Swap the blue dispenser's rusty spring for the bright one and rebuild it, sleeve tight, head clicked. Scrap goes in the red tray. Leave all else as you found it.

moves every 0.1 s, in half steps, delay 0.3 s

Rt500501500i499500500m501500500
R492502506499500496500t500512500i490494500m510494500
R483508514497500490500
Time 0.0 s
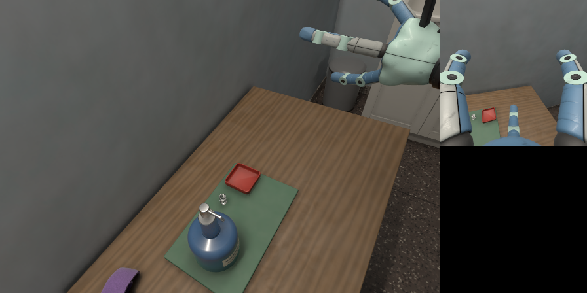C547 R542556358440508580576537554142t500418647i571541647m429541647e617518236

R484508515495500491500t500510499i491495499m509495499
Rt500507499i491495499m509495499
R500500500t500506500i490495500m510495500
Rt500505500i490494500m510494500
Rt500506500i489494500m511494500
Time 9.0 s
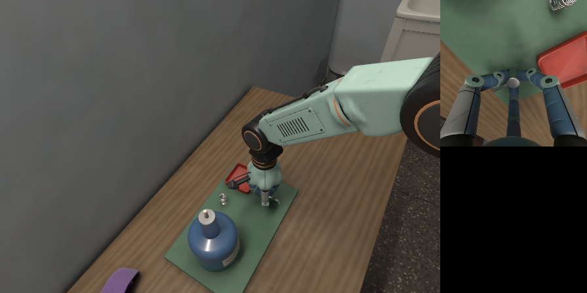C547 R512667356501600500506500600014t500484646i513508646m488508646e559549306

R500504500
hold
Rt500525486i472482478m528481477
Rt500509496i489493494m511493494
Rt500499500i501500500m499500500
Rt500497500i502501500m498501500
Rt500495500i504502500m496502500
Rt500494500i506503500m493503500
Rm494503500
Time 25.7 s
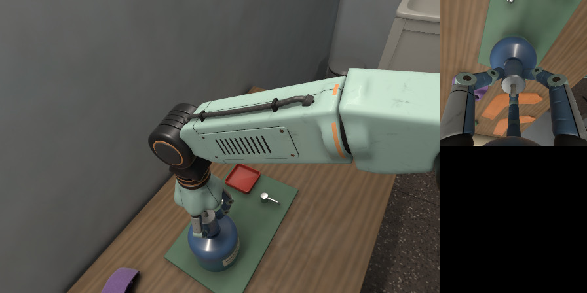C547 R478632322501600500577499436036t500474645i521514646m477514646e553544287

R500500500500532500500m501499499
R500500500500560500500
R500502500500584500500
R500502500500596500500m500499500
R500500500500600500500
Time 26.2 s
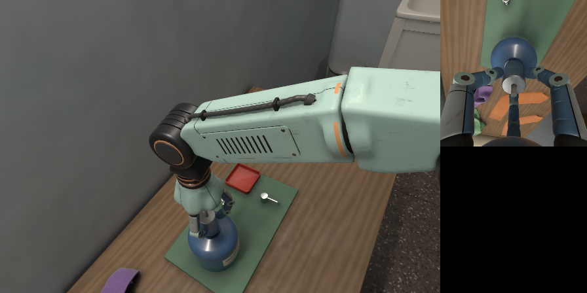C547 R478632322500600500566500424039t500473645i523514646m476514646e553543287

R500500500500604500500
R500500500500606500500
R500500500500604500500
R500500500500602500500
R500500500500604500500
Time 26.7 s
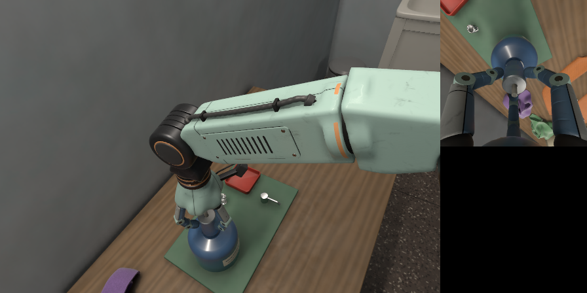C547 R478632322500600500480500402039t500473645i524514646m476514646e553543287

R500500500500606500500i498500499
R500500500500604500500
R500500500498602501500
R500500500498604501500
R501500502500604500500
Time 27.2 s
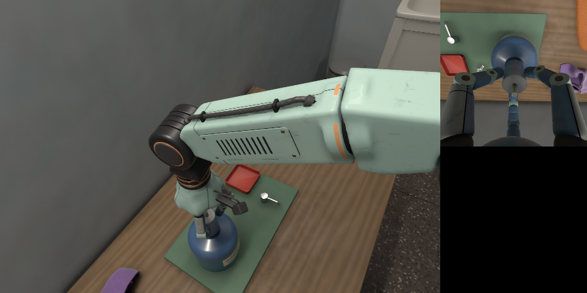C547 R478632322501600500407501462039t500473645i524514646m476514646e553543287

R501500502500602500500
R500500500500602500500
R500500500500604500500i498499500
R500500500500604500500
R500500500500600500500
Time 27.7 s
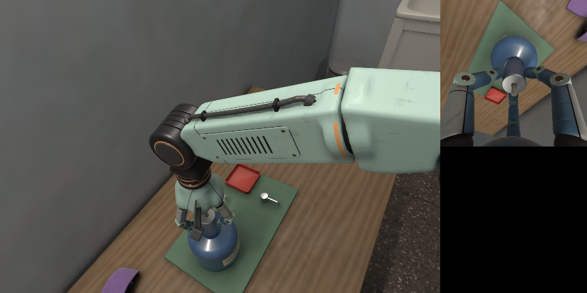C547 R478632322500600500417500555039t500473645i524515645m476514646e553543287

R500500500501590502500
R500500500501574502500
R502500499500542500500
hold
R501500502500502500500
